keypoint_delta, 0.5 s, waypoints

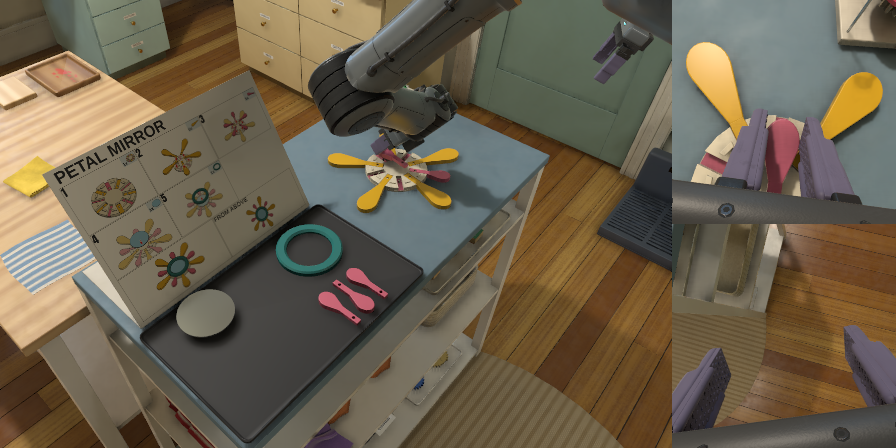R 641 677 1213, -36 93 8, 30 3 95, 94. L 110 763 1017, -40 79 47, 77 0 64, 29. Base. Camera 813, 0 71 71, 100 0 0

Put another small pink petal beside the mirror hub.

R500500500 L463511544492500494505500504 B500500500
